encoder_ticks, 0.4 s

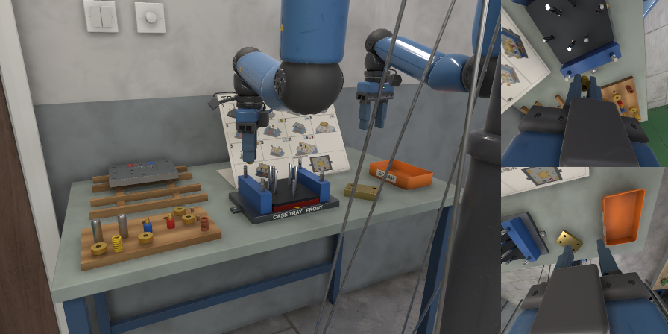R joints 5 -8 116 0 -108 0, 379 -242 186, 0 0 -100, -9 -100 0, 47. L joints -12 -3 103 0 -100 -118, 410 146 141, 1 0 -100, -77 64 0, 16. Torso joints 845. Base. Camera -325 536 384, 84 -45 -31, -47 -88 -1
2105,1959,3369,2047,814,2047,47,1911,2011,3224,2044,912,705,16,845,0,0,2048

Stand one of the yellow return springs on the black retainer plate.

2105,1959,3370,2047,814,2047,47,1787,2110,3093,2044,943,837,10,845,0,0,2048
